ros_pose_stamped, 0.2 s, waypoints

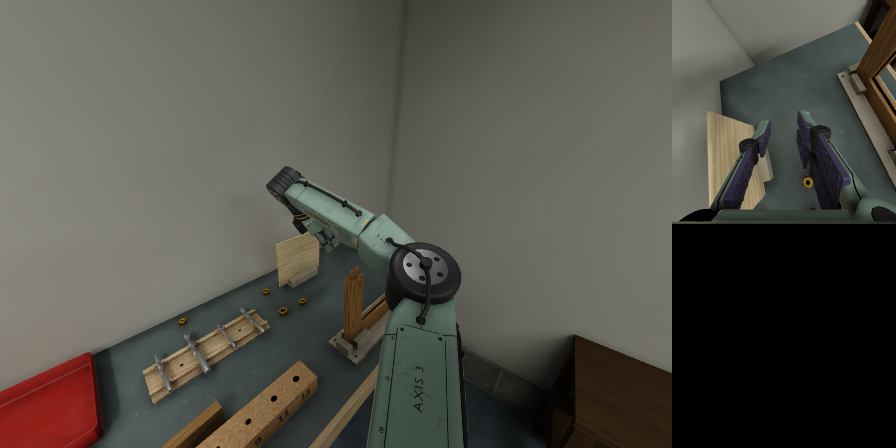R 905 88 1054, 50 -33 -80, -78 -57 -26, 33. Base. Camera 249 8 1371, 93 8 -37, 8 -100 0
pose: {position: {x: 0.9048, y: 0.0882, z: 1.0537}, orientation: {x: 0.828, y: -0.464, z: 0.315, w: 0.021}}
gripper: {position: 0.0335}
base: {forward: 0.0000, left: 0.0000, turn_left: 0.000}

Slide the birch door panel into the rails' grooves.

pose: {position: {x: 0.9326, y: 0.1285, z: 1.0617}, orientation: {x: 0.835, y: -0.402, z: 0.370, w: 0.060}}
base: {forward: -0.0001, left: -0.0001, turn_left: 0.000}
